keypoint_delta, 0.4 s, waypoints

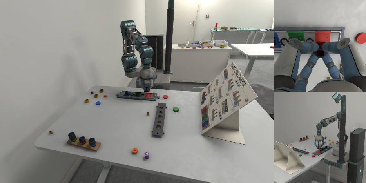R 40 485 853, -1 100 1, 52 1 -85, 19, tips 0 -19 156, 19 0 156, 0 19 156, -19 0 156. Base. Camera 568, -3 52 86, 100 7 0

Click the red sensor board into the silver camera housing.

R506504497509500486495500511t500519490i473500483m500472482r529500481 B500500500
